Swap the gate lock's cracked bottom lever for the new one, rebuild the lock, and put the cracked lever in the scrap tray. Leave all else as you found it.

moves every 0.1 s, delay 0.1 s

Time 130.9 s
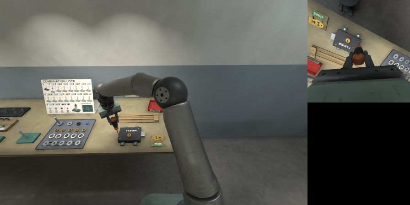C541 R442637362502600495405501469031e512549317

R501499500500558500500
R501499500500558500500
R501500499500559500500e495492488
R501500499501559499500
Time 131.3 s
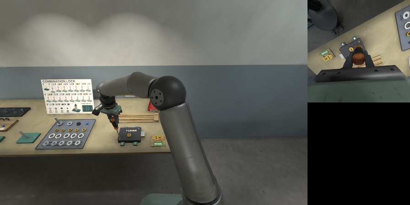C541 R442637362498600495416501555031e510546311

R501500499500558499500
R500500498500559500500
R500500499501559500500
R500500499500555500500
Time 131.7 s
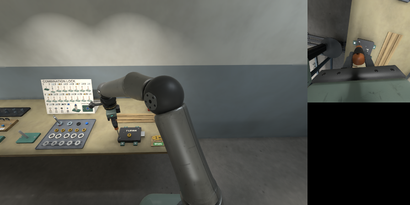C541 R443637361496600498480501598031e507543306

R500505499500542500500e494499494
R500509500500523500500
R500508501500488500500
R500508501500457499500
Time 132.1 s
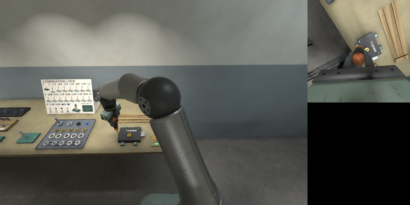C541 R442637361495600501540501591031e504542303

R500508502500443500500
R501508502500440500500
R500508502500440501500
R500508501500440501500e510510518
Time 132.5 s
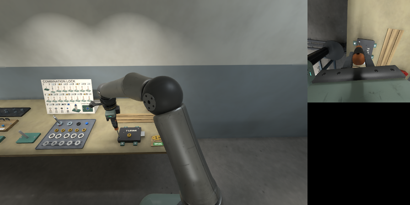C541 R442637362497600497457501590031e508545309

R499508501500440501500e510511518
R499508501500439501500e508510517
R498508501500439501500e507510516
R498508501499440501500
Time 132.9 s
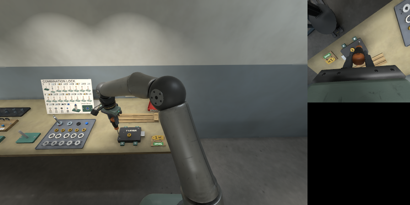C541 R442637362501600496403502523031e511549316

R499508500499440501500
R499508500499440501500
R499508499499439501500
R499508499498439501500e510512516
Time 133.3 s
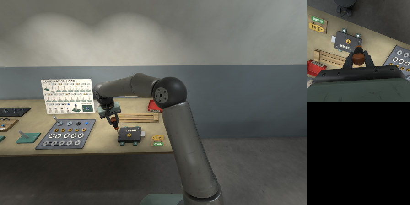C541 R442637362504600498415502448031e513551319

R499508499498440500500e511512516
R500508499498440500500e511511515
R500508498498440500500e512511514
R501508499498440500500e513512513
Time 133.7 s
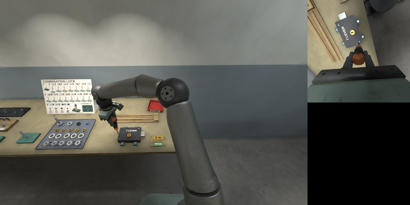C541 R441637362505600501488502401031e517554324

R501508499498440500500e513513514
R501508499498439500500e514513514
R502508499498439499500e514514515
R502508499499440499500e514516515
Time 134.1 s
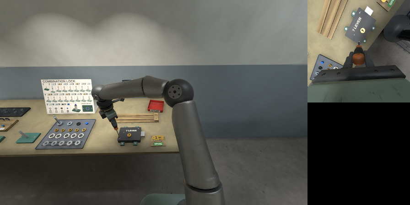C541 R441637361502600505570502429031e522558328

R502508500499440499500e514518515
R502508501498440499500e513519515
R502508501498440499500e512520516
R503508501499440500500e512522516
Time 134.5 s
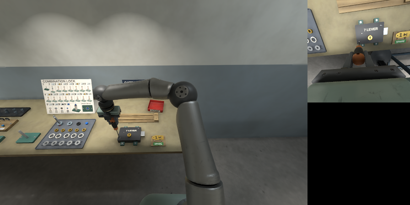C541 R441637361499600505599501510031e528563333

R503508501499440500500e511523515
R502508502499444499500e508522513
R501508502500464499500
R501508502500487500500
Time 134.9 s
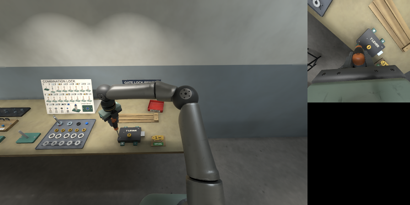C541 R442637361496600502551501586031e532572339

hold
hold
R501502501
R501496501500499500500
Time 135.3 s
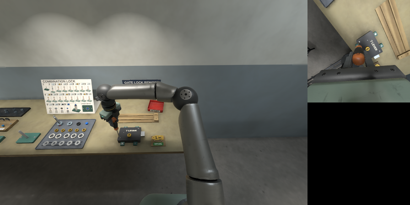C541 R442637361496600501547501588031e532572339

R501490501
R500487501500501500500
R500492501500510500500
R499497501500521500500
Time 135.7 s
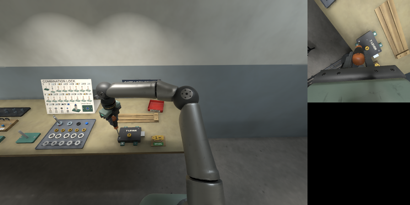C541 R442634361496600501547501588031e533571338

R500499501500534500500e496491494
R500500501500544500500
R500500500500549500500
R499500500500551500500e491485490
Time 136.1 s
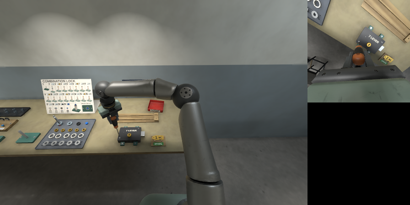C541 R442633361497600503588501548031e530564334

R500500501500552500500
R500500501500552499500
R500500500500552499500e489489489
R500500500500552500500
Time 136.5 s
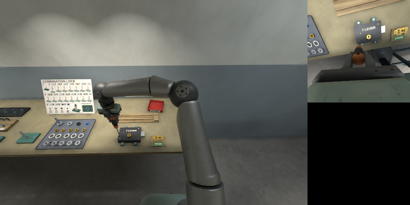C541 R442633362501600504596500471031e525559329

R500500501500552500500
R499499500500552500500e489492491
R500500500500552499500
R501500500500553499500
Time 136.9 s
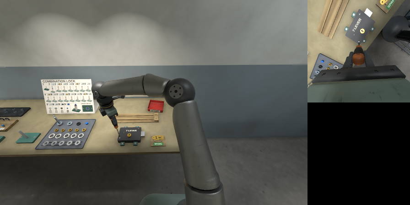C541 R442633362503600502546500411031e521555325

R499500499500552500500
R499500500501551500500e492495493
R500500501500550500500
R499500500500547500500
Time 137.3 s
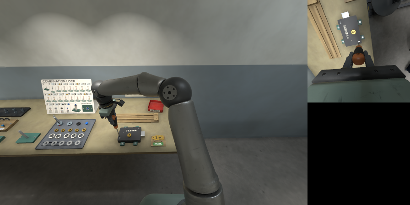C541 R442633362504600499470500405031e517552321

R499499500500537500500
R499500499500525500500
R500500500500513500500
hold
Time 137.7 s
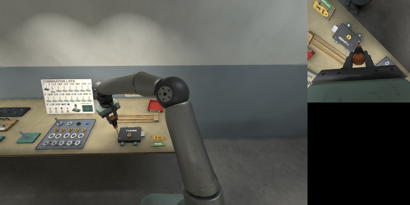C541 R442633362503600497428500431031e515551319

R500500500
hold
hold
R500504500
R500509500
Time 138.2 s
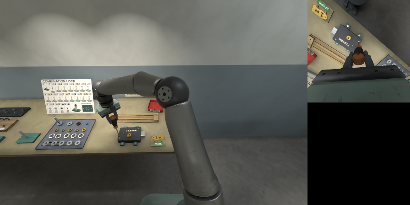C541 R442634362503600497427500431031e515551319

R500510500500500499500
R500509500
R500508500
R500507500500496500500
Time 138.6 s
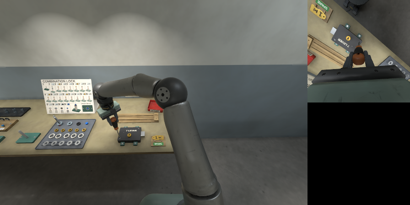C541 R442638362504600497427501431031e514552320

R500506500500476500500
R500506500499455500500e508509511
R501506500499445500500e511510513
R501506500499442500500e511509512
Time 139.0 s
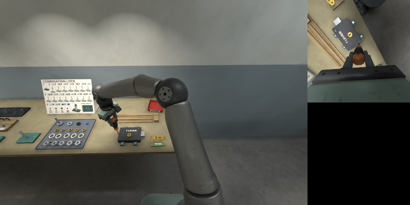C541 R441638362505600499465501406031e515553322

R501506499499442500500e511509511
R501506500499442500500e512510511
R501506500499442500500e513511512
R501506500499442500500e513511513
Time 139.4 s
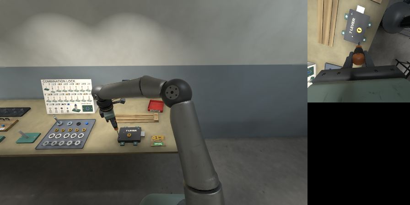C541 R441638361504600503550501413031e520556326

R501506500500442500500e514512513
R501506500500443500500e514514513
R501506501499442500500
R501506501499442500500
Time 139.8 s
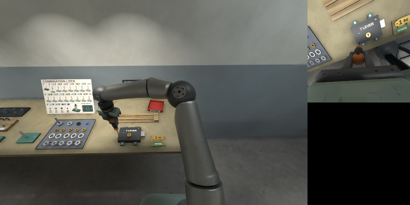C541 R442638361501600505598500482031e525561331

R501506501499442500500
R501506501499442501500e513521515
R501506502499442501500e512523516
R501506502499446501500e509521513
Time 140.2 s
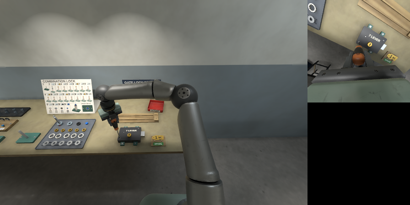C541 R442638361497600503577500564031e530567336

R500506501500467500500e505514508
R500506500500488500500e502507504
hold
hold
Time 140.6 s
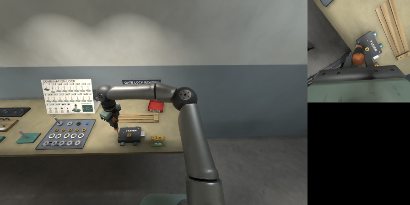C541 R442638361496600502545500589031e532573339

R501499500500503501500
R501494500500507501500
R500493499500517500500
R500497499500529500500
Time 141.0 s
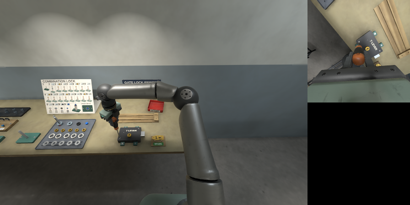C541 R442636361495600502552501585031e533572339

R499500500500543500500
R500500500500553500500e491485490
R499500499500557500500
R500500500500558499500
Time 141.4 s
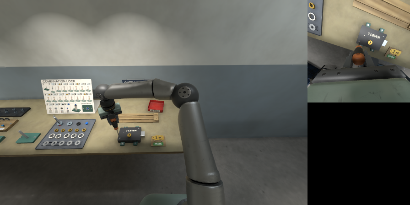C541 R442636361498600504595501532031e530565335

R499499500500559499500e486486488
R498500500501559500500
R499500501501559500500
R499499501500558500500e487492490
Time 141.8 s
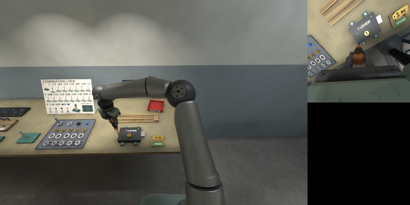C541 R442636361503600504578501437031e523558328

R500500501500558500500
R501501501500558500500
R499499500500558500500
R499500501500556500500e490495493
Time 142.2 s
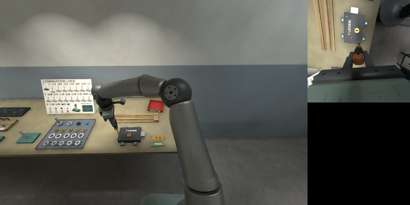C541 R442636361505600500500500400031e517554323

R500505501500543500500
R501510500500523500500
R501508500500488500500
R500505499500457500500
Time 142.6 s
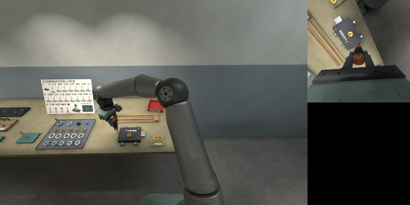C541 R441638362505600499463501407031e516553322

R500505499499443500500e510510512
R500505499499440500500e512512513
R501505499499440500500e513511513
R501505499499440500500e514511513
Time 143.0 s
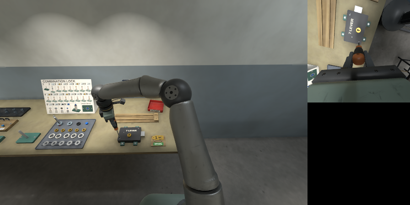C541 R441638361504600503553501415031e521557327

R501505500499439500500e515513514
R501505500499439500500e515515514
R502505500499439500500e515516514
R502505500499440500500e515517514
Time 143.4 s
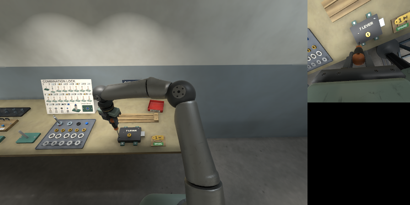C541 R442638361501600505598500478031e525560331

R501505500499440500500e513519515
R501505501499439500500e512520515
R501505501499440500500e511521514
R502505501499444500500e509521512
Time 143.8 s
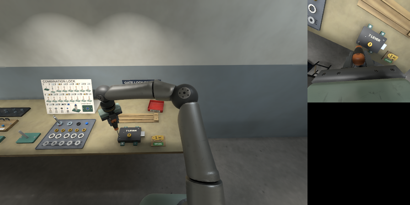C541 R442638361496600503571500571031e531569338

R501505500500464500500e505515508
Re502507504
R500505501499497500500
hold
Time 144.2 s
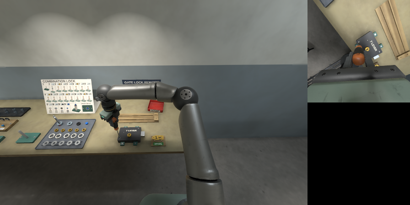C541 R442638361496600502545501589031e532573339

hold
R501499499500502500500
R501494499500506500500
R500493500500517500500
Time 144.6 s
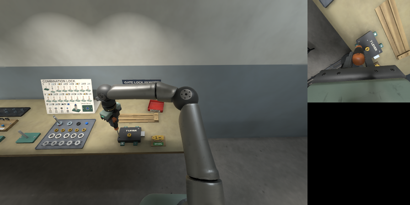C541 R443636361496600502549501587031e533571338

R499497500500529500500
R499500500500543500500
R500500499500553500500e492484490
R499500499500557500500
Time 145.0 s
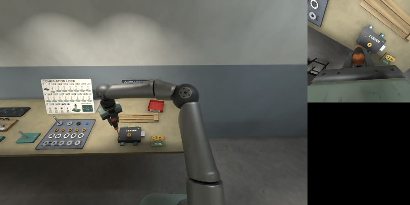C541 R442636361497600503586501552031e531567336

R499500500500558499500
R499499500501559499500e486486488
R499499500501559500500
R499500501500558500500
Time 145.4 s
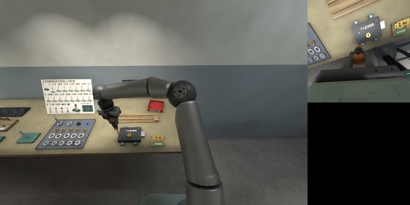C541 R442636361501600505594500466031e526560331

R499500501500559500500
R499500501501559500500e488492490
R500499501500558500500
R500500501500558500500
